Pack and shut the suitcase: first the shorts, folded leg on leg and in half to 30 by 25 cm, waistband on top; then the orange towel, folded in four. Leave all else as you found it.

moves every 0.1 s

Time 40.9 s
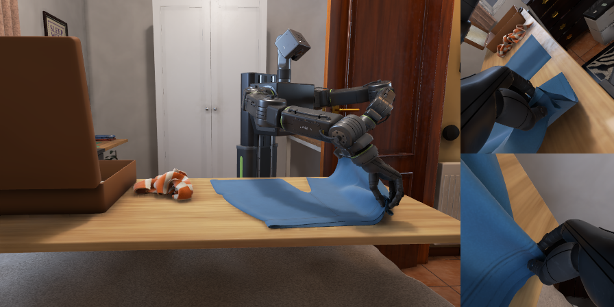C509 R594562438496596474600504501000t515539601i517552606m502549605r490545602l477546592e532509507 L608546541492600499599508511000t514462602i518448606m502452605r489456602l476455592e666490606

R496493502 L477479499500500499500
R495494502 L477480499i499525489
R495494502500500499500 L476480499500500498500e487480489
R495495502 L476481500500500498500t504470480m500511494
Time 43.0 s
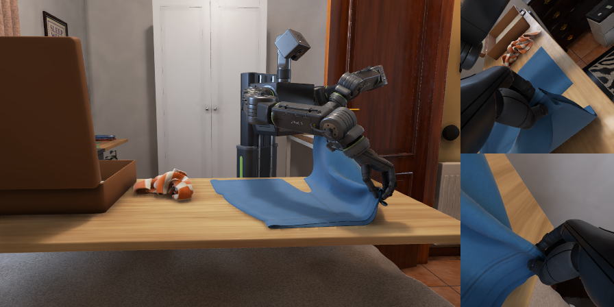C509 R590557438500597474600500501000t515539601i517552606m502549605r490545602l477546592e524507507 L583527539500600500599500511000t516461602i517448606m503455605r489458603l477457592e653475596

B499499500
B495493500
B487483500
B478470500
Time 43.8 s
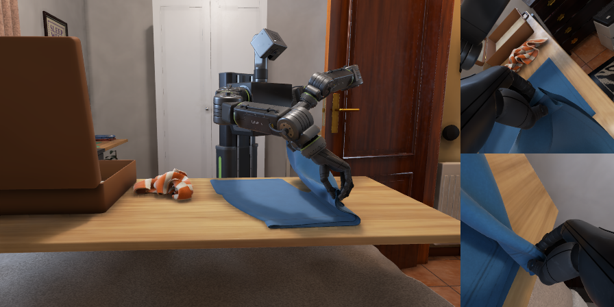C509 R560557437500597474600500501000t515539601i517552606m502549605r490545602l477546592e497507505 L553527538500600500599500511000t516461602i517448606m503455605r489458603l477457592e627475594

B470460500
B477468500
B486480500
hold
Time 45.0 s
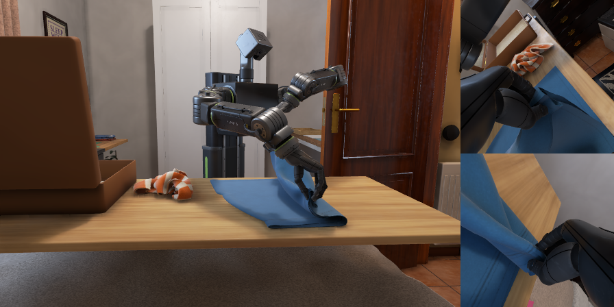C509 R547557436500597474600500501000t515539601i517552606m502549605r490545602l477546592e481507504 L540527537500600500599500511000t516461602i517448606m503455605r489458603l477457592e610475593

hold
hold
R500500502500500499500 L496503502
R500500502500500498500 L492506502500500499500
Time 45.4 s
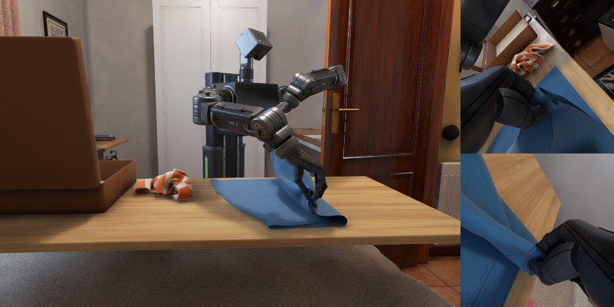C509 R547557436500597474600500501000t515539601i517552606m502549605r490545602l477546592e481507504 L539528537500600500599500511000t516461602i517448606m503455605r489458603l477457592e610475593

R500500502500500497500 L488510501
R499500501500500496500 L485512501500500498500
R498501501500500496500 L483514501500500498500
R498501501500500495500 L482515501500500498500
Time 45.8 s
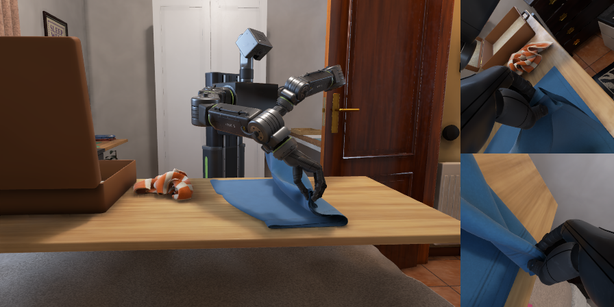C509 R547557435505597475600496501000t515539601i517552606m502549605r490545602l477546592e479508504 L534532537502600501599498510000t516461602i517448606m503455605r489458603l477457592e607476590

R499502502500500495500 L481517501500500498500
R499502502500501495500i499476489 L480518501500500497500
R498503502499501494500 L480520501e486508488
R497503501499500494500 L479521502499499497500e487514487
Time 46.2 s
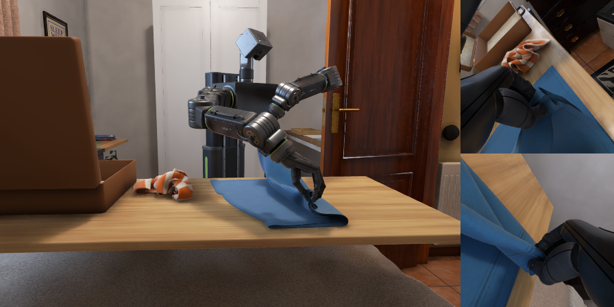C509 R546558436511596474599489500000t515539601i518552606m502549605r490545602l477546592e477509505 L528538536505600501599495510000t516461602i517448606m503455605r489458603l477457592e602477586

R497504501500500494500 L479522502499499497500e488520487
R498503501500500493500 L479522501499500497500e487521487
R498504502500500492500t503528482 L479524501500500497500e485521487
R497504502500500491500 L479524501500500497500e485522488
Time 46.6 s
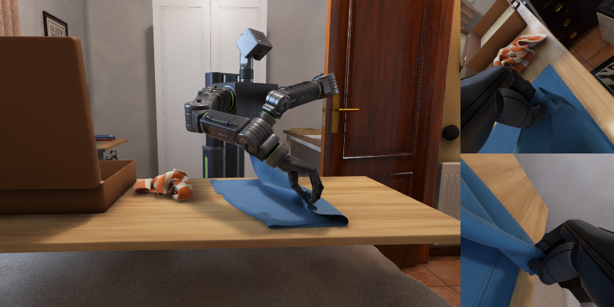C509 R546559435519595474598481501000t515539601i518553606m502550605r490545602l477546592e474512505 L521546536509600501599491511000t516461602i517448606m503455605r489458603l477457592e597484582

R496506502500500491500 L480525502500500497500e485522489
R496506501500500491500m502489495r500499500 L481524502500500497500e484524489
R496506501500500492500l500499500 L483524502500500497500e484525490
R496506501500500492500 L484524502500500497500e486526492
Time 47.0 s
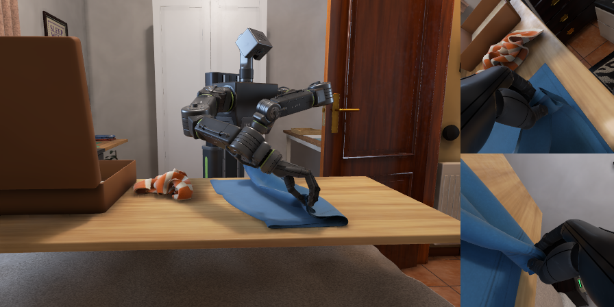C509 R545561435528592474596471501000t515540601i518553606m504550605r490544602l477546592e472515506 L514554537512599502599488511000t516461602i517448606m503455605r489458603l477457592e592493578

R496507501500500492500i498475489e498505502 L485523502500500497500e486526494
R496506500500500492500e499508503 L486522502500500497500e487525496
R495507500500500493500 L487520501e487526496
R495506501500500493500m500488494 L489519501499500498500e488524497
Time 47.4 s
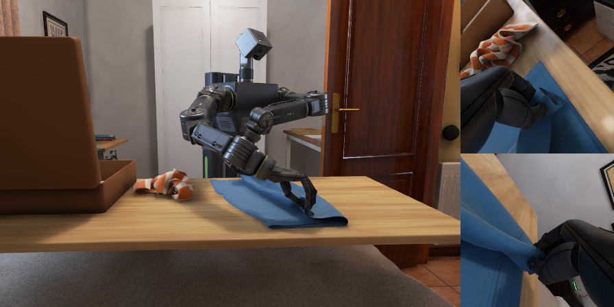C509 R543563435536590474593463501000t516540601i519553606m504550605r490544602l477545592e471518507 L510561537515599502598484511000t516461602i517448606m503455605r489458603l477457592e587502576

R496506501500500494500 L491516501499500498500e491520499
R497505501500500495500 L492514502e490515498
L495509502e494509499
hold
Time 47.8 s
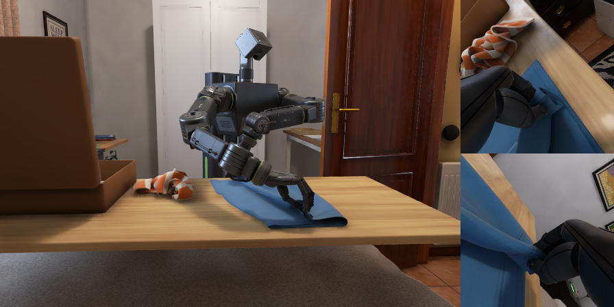C509 R543565435541587474591458501000t516540601i519553606m504550605r490544602l477545592e471521508 L507565537517599502598483511000t516461602i517448606m503455605r489458603l477457592e585509576

hold
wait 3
R499499502500500501500t502525484i497477490m500489495 L499501501t502473482i499524489m501509495
R498499502t500512494i498485494m500493497r500503500l500503500 L498500501t499486493i500516494m500504498r500496500l499497500e498504500
R497498501500500502500t497495501i498494498m500498499r500506500l500506500 L497500501500500501500t497504501i500505498m500497500r500493500l499493500e497508500
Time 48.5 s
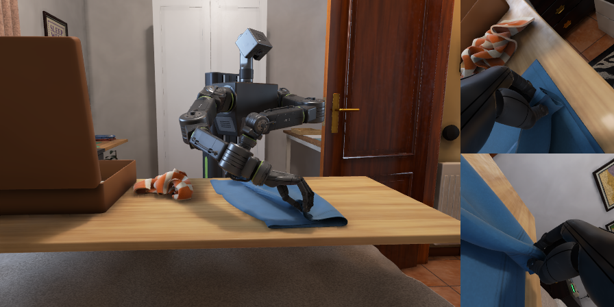C509 R542564435541588475591458501000t516539601i519553606m504550606r490544602l477546592e470521508 L507565536517599501598483511000t516461602i518448606m504454605r489458603l477456592e584509576

R497498501500500503500t497489503i498498499m500501499r500507500l500506500 L497499502t496509502i500503499m500496500r500493500l500494500e498510501
R497498501t497485503i499501499m500503499r500507500l500506500 L498499501t496514502i499498499m500493500r500491500l500492500e498509501
R497498502499500503500t498489502i499501500r500504500l500504500 L498499501500500501500t497510501i499500499m500496500r500496500l500496500e498509501
R497497502t499491501i500505500m500505501r500505500l500506500 L498500501t499510501i500495500m500494501r500493500l500493500e498508501
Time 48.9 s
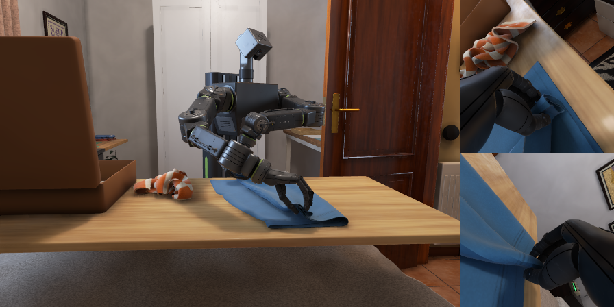C509 R541564435538589475592461501015t512525605i518552605m504553605r490552602l477553592e470520508 L506565536516599502598484511013t512474604i517448605m503448605r489448602l477447592e584513576

R497497501500500503500t500498500i500503500m500502501l500504500 L497500501t500503500i500497500m500498500r500497500l500496500e497508501
R497498501t500497499i500505500m500504500r500505500l500506500 L497500501499500501500t500504500i500494500m500495500r500494500l500494500
R498498501500500503500t501500500i500502500m500502500r500503500l500503500 L498499501t500501500i500497500m500498500r500498500l500497500
R498498502t500496500i500505500m500505500r500505500l500505500 L498499502t500505500i500494500m500494500r500494500l500494500
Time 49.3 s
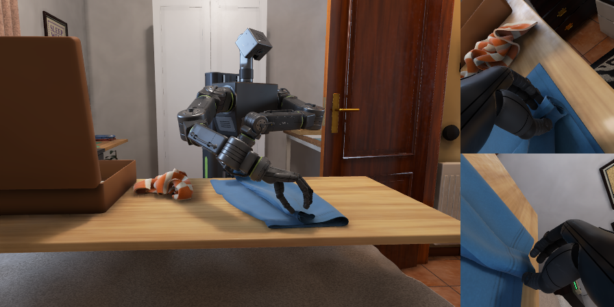C509 R540563435536590475593463501022t512521604i517556605m504556605r490557602l477559592e469519508 L505565536515599501598485511021t512478604i517444605m503444605r489443603l477442592e583516577

R498498502499500503500t500498500i500502500m500503500r500503500l500502500 L498499502500500501500t500502500i500498500m500498500r500498500l500497500
R497498501t500495500i500505500m500506500r500505500l500505500 L497499501t500505500i500495500m500494500r500494500l500495500
R496498501500500503500t500498500i500502500m500502500r500501500l500502500 L497499501500500501500t500502500i500498500m500498500r500498500l500498500
R497498501t500494500i500506500m500505500r500505500l500506500 L497500501500500501500t501506500i500494500m500494500r500494500l500495500
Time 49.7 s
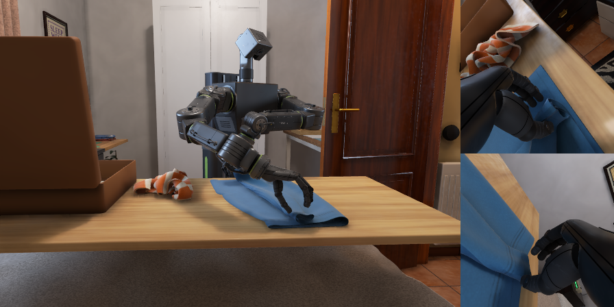C509 R539562435533591474594466501032t512517605i518561605m504562605r489562602l477563592e468518507 L504564536514599501598486511031t512483605i517439605m503438605r489438603l477436592e583516577

R497498502500500503500t500498500i500502500m500501500r500502500l500502500 L498500501t501502500i500498500m500498500r500498500l500498500
R497498502t500494500i500506500m500506500r500506500l500506500 L498499501500500501500t500506500i500494500m500494500r500494500l500494500
R497497501500500503500t500498500i500502500m500502500r500502500l500502500 L498499501t500502500i500498500m500498500r500498500l500498500
R497497501t500494500i500506500m500506500r500506500l501504500 L497499502499500501500t500506500i500494500m500494500r500494500l500494500
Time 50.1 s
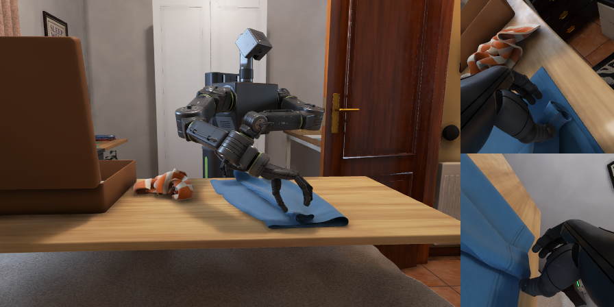C509 R538562435530592474595469501041t512512605i518566605m504566605r489567602l476569592e467516507 L503564536513599502599487511041t513487605i518434605m503433605r489433603l476431592e583516577

R497498501500500502500t500498500i500501500m500502500r500502500l500501500 L497499501499500502500t500502500i500498500m500499500r500499500l500499500
R497498502500500503500t500494500i500506500m500506500r500506500l501504500 L497499501t500507500i500494500m500494500r500494499l501496500
R497498502t501498500i500502500m500502500r500502500l500502500 Lt500502500i500498500m500498500r500498499l501499500
R497498501500500503500t501494500i500506500m500506500r500506500l500506499 L498500501500500501500t500507500i500494500m500494500r500494500l500494499
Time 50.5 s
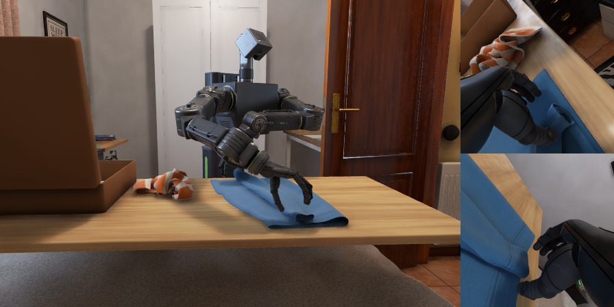C509 R537561435527593475596472501051t512508605i518571605m504571605r489571602l477572592e467515507 L502563536511599501599489511051t513492605i518429605m503429605r489428602l477427592e583516577

R497498501 L498500501
Rt500496500i500504500 Lt500504500
Rl500501500 L499500502
hold
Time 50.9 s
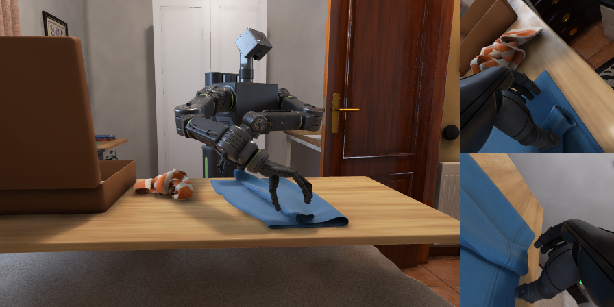C509 R536561435526593474596473501059t513504605i518575605m503575605r489575602l477577591e467515507 L502563536511599501599489511060t512497605i518425605m503425605r489424602l476423591e582517577

hold
L500500501
hold
R500499502500500501500t500499500i500501500m500501500r500501500l500501500 L501496501t500501500i500499500m500499500r500499500l500499500
R500497502500500502500 L504490501500499502500
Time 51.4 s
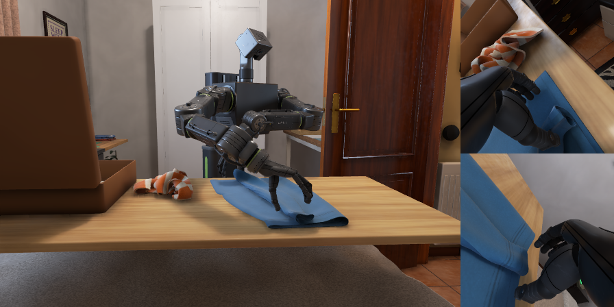C509 R536560435525593475597474501060t513503605i518576605m503576605r489576602l477577591e467515507 L502562536511599501599489511061t512497605i518424605m503424605r489424602l476422591e582516577

R501494502500500503500t500498500i500501500m500502500r500502500l500502499 L507482501499499503500t500502500i500498500m500498500r500498500l500498499
R501493502500500503500i500501500 L510477500499499504500
R501492503501500504500t500498500i500502500m500502500r500502500 L512474500499499504500t500502500i500497500m500497500r501497500l500497499
R500491503501500504500l500503499 L514473500500498504500i500498500e516486503
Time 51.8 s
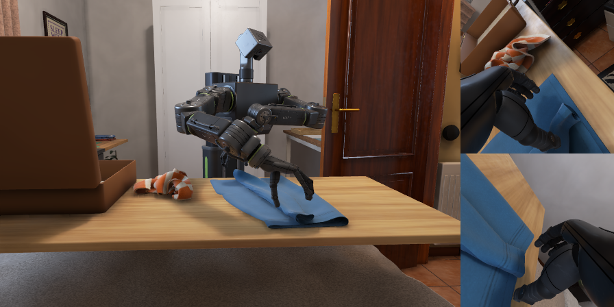C509 R536558435522594475597478501064t513501605i518578605m503578605r489578602l477577591e467513507 L505554536506600500599494512065t512500605i518422605m503422605r489421603l477422590e586515578

R500491504501500504500t500498500i500502500m500502500r500502500l500504498 L516474500500498505500t500503500i500497500m500497500r500497500l500496498e518481503
R501490505501500504500 L518476500500498505500e522475505
R501490506501500505500t500498500i500502500m500503500r500503500l499503499 L521479500499496504500t500502500i500498500m500498500r500498500l500498499e524475507
R501491506501500505500i500502500m500502500 L524481501499492503500
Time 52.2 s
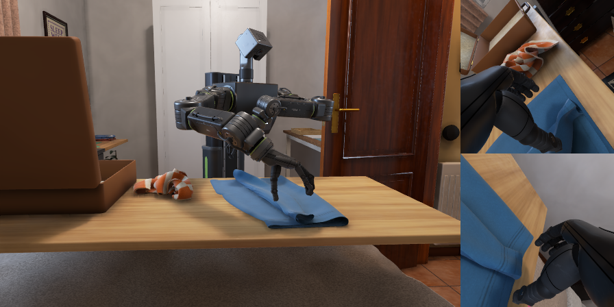C509 R536555436518596476598482500068t513499605i518579605m503580605r489580602l477578590e466510506 L510547535501600500599499515070t512502605i518419605m503420605r489419603l477421590e594508579

R501491507501500505500t500497500i500503500m500503500r500503500l499504498 L528483501500488501500t500501500i500499500m500498500r500498500
R501493508502499505500 L533485501500485500500
R501494509502499506500t500498500i500502500m500502500r500502500l500503499 L538485501500484500500t500501500i500499500l500497499
R501496509502500506500t500499500 L542486501500483500500
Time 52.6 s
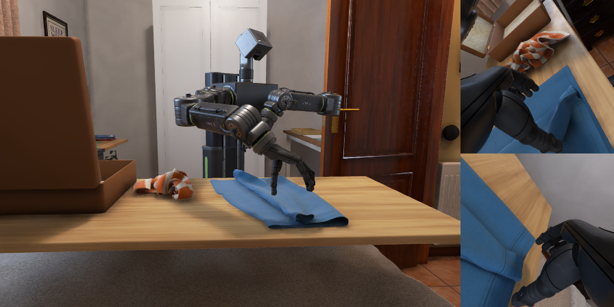C509 R536553438512597478599488501074t512496605i518583605m503582605r489583602l477581590e466508506 L521541535500600499595500530073t512503605i518418605m503418605r489417603l477419589e603503584

R502498511502500507500t500499500i500501500m500502500r500502500l500504498 L546486502501483500500t500502500i500499500m500499500r500499500l500497499
R502499514503500507500t500499500i500501500 L549488502501483500500i500499500
R502500518503500508500t500498500i500501500 L551489502500482500500i500498500m500498500r500498500l500499499
R501500523504501508500t500499500m500501500 L553490501500482500500e530488529
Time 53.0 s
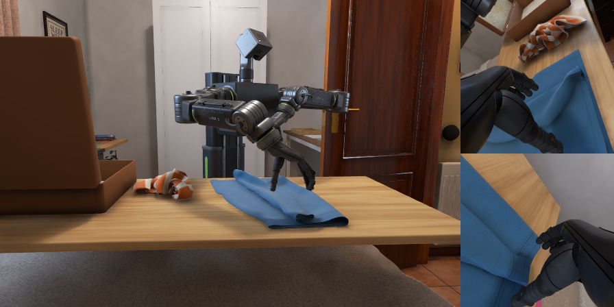C509 R537552442504598481600496500077t512494605i518584605m503584605r489585603l477584588e466505506 L537537535500600500587500549076t512505605i518416605m503417605r489416603l477417589e615500593

R501500527504501508500t500499500i500501500m500501500r500501500l500501500 L553491501500481500500t500501500m500498500r500498500l499498499e528488530
R501500531504501508500 L552493502500481500500
R501501534504500508500t500499500i500501500m500502500r500502500 L549496502500481499500t500502500i500499500m500498500l499496498
R501501535504500508500 L546498501500481499500
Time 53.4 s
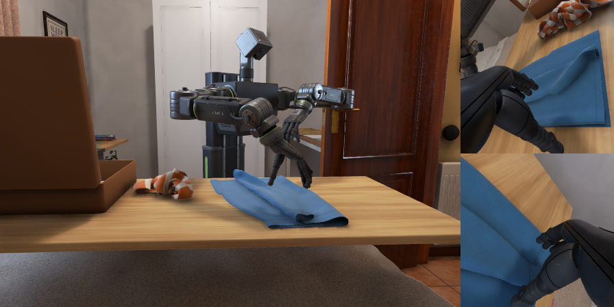C509 R537552453493599486600507499080t512493604i518586605m503586606r489586603l477584588e462503506 L557534535500600499572501569080t512507604i518415605m503414605r489414603l477416588e624498604

R501500537504500508500t500499500i500501500l500502499 L543499501501481499500i500499500r500499499
R501501538504500508500 L541500500500481500500
R501500538504501508500t500499500i500501500m500501500r500501500 L540501500500481500500r500499500
R501501538504501508500t500499500 L539501500500481500500r500499500
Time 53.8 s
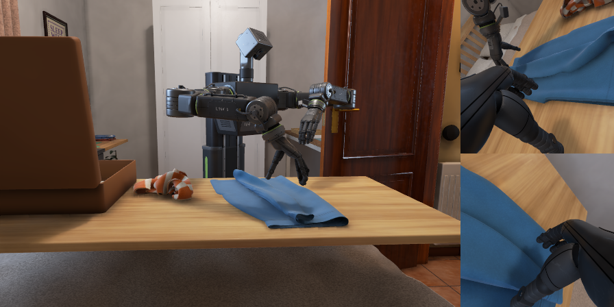C509 R537552466484598490599516499081t512492604i518587605m503587606r489587603l477586587e459501507 L571533535500600500555500584081t512507604i518414605m503414605r489413602l477415588e629497612

R501501536504501508500t500498500i500501500m500502500r500502500l500501499 L539501501500481499500t501501500i500499500m500499500r500499500l500498499e509491519
R501501534504500508500e501493499 L537501501500481499500
R501501532504500508500i500502499l500502499e503493499 L536501500500481499500r500499500
R501501529504500508500e506493498 L534501500500481500500
